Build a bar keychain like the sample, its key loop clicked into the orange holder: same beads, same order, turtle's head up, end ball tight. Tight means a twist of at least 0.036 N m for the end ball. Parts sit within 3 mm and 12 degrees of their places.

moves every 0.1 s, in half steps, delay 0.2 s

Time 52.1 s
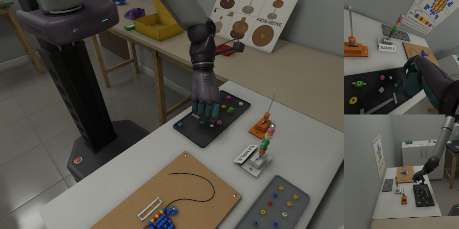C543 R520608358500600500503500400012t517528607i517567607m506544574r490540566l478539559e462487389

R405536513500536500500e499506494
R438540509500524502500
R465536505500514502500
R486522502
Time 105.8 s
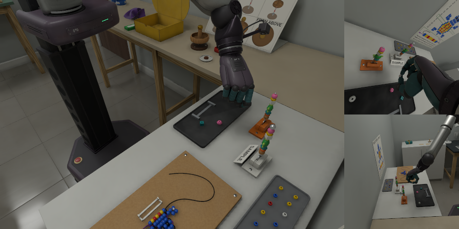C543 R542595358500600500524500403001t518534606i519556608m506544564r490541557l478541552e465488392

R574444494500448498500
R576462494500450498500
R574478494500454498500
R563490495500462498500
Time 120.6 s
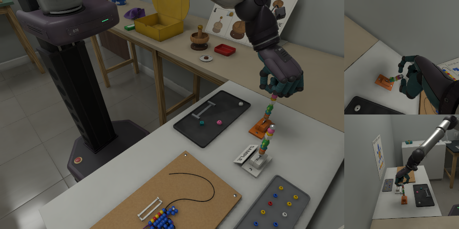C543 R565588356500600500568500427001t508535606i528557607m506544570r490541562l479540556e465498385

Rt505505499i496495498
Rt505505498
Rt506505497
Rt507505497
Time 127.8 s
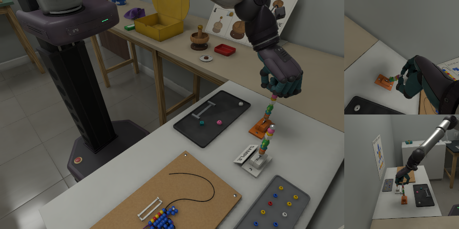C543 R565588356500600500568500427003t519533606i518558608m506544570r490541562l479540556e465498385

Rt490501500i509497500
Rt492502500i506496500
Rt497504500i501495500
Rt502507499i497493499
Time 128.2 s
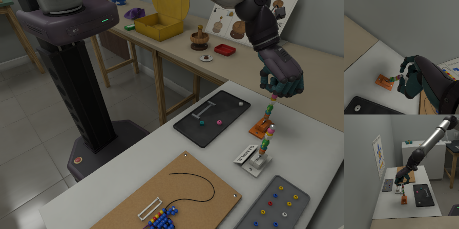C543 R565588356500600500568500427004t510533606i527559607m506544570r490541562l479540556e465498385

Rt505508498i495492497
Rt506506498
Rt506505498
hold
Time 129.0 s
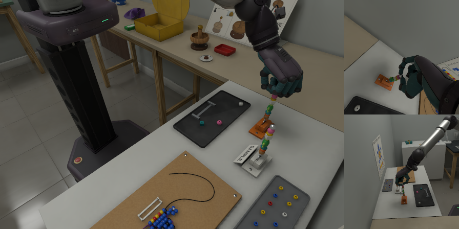C543 R565588356500600500568500427000t512536607i524555608m506544570r490541562l479540556e465498385

Rt506507496
hold
Rt502499500i499501500
Ri499504500
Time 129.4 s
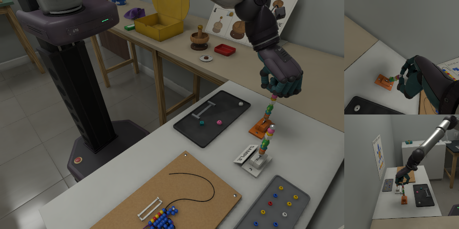C543 R565588356500600500568500427001t517535606i519556608m506544570r490541562l479540556e465498385

Rt501498500i499505500
Rt499498499i502503499
Rt495499500i506501500
Rt491501500i509498500
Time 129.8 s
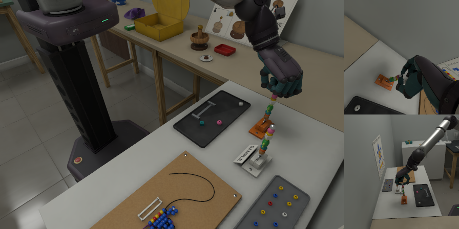C543 R565588356500600500568500427004t519533606i518560608m506544570r490541562l479540556e465498385

Rt490502500i507497500
Rt494503500i503495500
Rt501506499i499494499
Rt505508498i496492497
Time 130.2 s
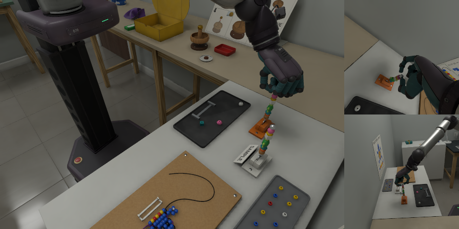C543 R565588356500600500568500427003t509533606i527559608m506544570r490541562l479540556e465498385

Rt506508498i495492497
Rt506505499i497495498
Rt506505498i497495497
Rt506505497i497495496
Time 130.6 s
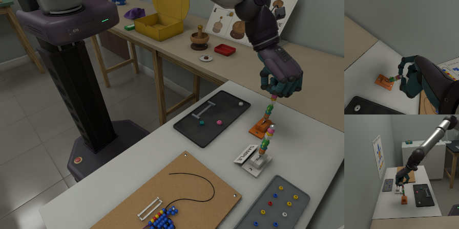C543 R565588356500600500568500427000t510537606i526554607m506544570r490541562l479540556e465498385

Rt506505496i496496496
Rt506505496i495496496
Rt507506496
Rt506506497
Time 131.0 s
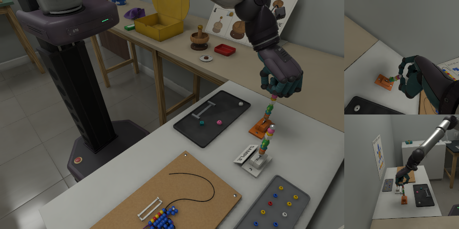C543 R565588356500600500568500427000t513536606i524555608m506544570r490541562l479540556e465498385

Ri499494497
Rt504507497
Rt502499500i499502500
Rt502498499i500505499
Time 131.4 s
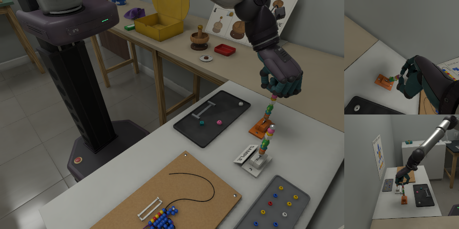C543 R565588355500600500568500427001t517535606i519556608m506544570r490541562l479540556e464498385

Rt500498499
Rt496499500i504503500
Rt492500500i508499500
Rt490502500i509497500
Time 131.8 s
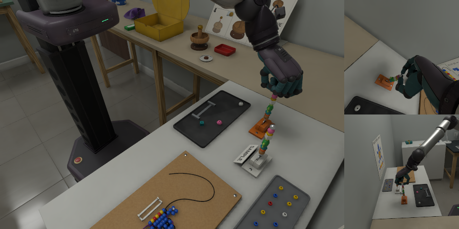C543 R565588356500600500568500427004t519533606i519560607m506544570r490541562l479540556e465498385

Ri505496500
Rt498504500i500495500
Rt503507499i496493498
Rt505509498i495492497
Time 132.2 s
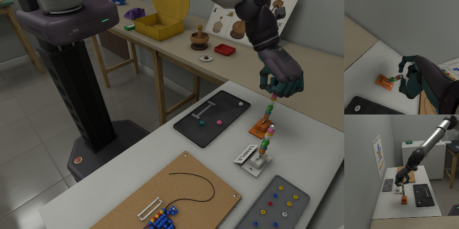C543 R565588356500600500568500427003t509534606i528558607m506544570r490541562l479540556e465498385

Rt506506499
Rt506505498
Ri497495497
Rt506505497
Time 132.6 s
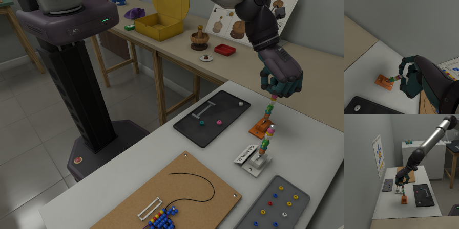C543 R565588356500600500568500427000t511537607i525554608m506544570r490541562l479540556e465498385

Ri497495496
Rt506506496i497495496
Rt506506496i497495496
Rt506506496
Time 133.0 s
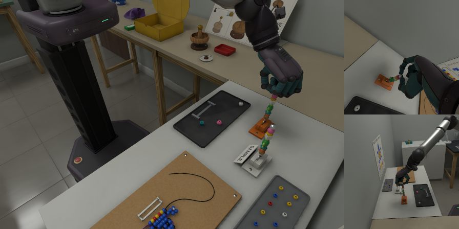C543 R565588356500600500568500427000t514535607i523556608m506544570r490541562l479540556e465498385

hold
Rt502499500i499501500
Rt501498500i498504500
Rt501498500i499505500
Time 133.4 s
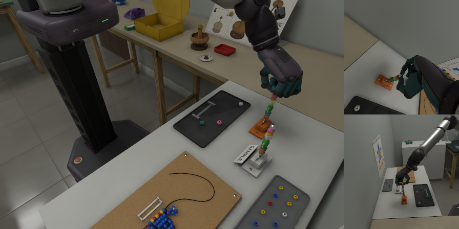C543 R565588356500600500568500427001t518535606i520556608m506544570r490541562l479540556e464498385

Rt498499500i502503500
Rt493500500i506500500
Rt490501500i509497500
Rt491502500
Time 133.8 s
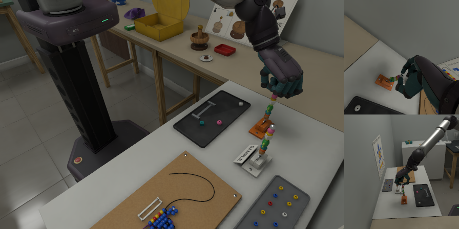C543 R565588356500600500568500427005t518532606i519561608m506544570r490541562l479540556e465498385

Rt496503499i503496499
Rt502506499i498494498
Rt505508498i495491497
Rt506506499
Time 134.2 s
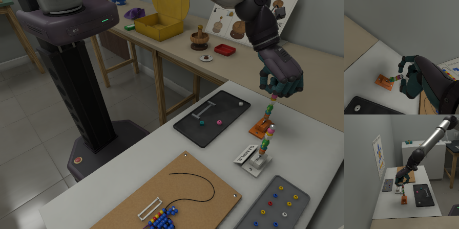C543 R565588356500600500568500427002t508534606i528558608m506544570r490541562l479540556e465498385

hold
Rt506505498i497495497
Rt506505497i496495497
Rt507505496
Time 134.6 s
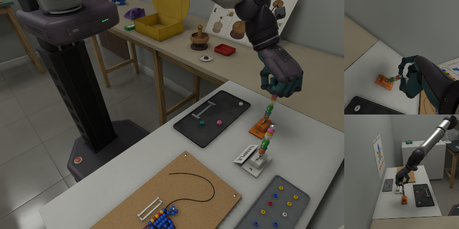C543 R565588356500600500568500427000t510537607i525554608m506544570r490541562l479540556e465498385

Ri496495496
Rt506506496i497495496
R498500502
Rt505507497
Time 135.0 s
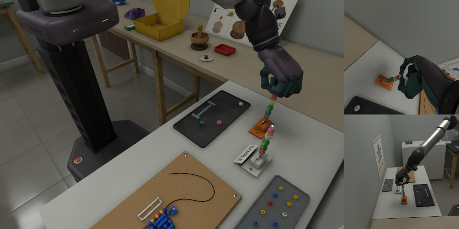C543 R565588356500600500568500427000t515535607i521556608m506544570r490541562l479540556e465498385

Rt502500500i499500500
Rt502499499i499503499
Rt501498499i499505499
Rt499498499i501504499
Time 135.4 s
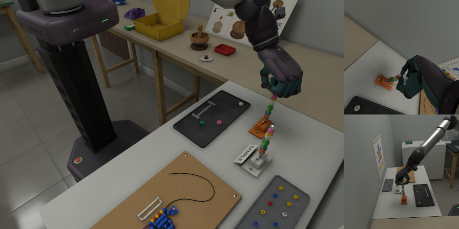C543 R565588356500600500568500427001t518534606i519556608m506544570r490541562l479540556e465498385

Rt495499500i505502500
Rt491501500i508498500
Rt490502501i508496501
Rt494503500i504496500
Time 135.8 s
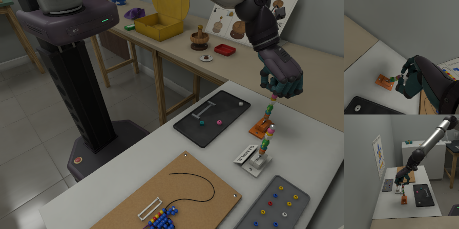C543 R565588356500600500568500427006t517532605i520561607m506544570r490541562l479540556e465498385

Rt500505500i500495499
Rt504507498i496493497
Rt506508498i495492497
Rt506505498
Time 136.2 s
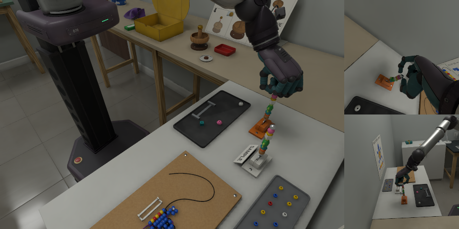C543 R565588356500600500568500427000t508535606i527556607m506544570r490541562l479540556e465498385

hold
Rt506505497i497495497
Rt506505497
Rt506505497i497495497
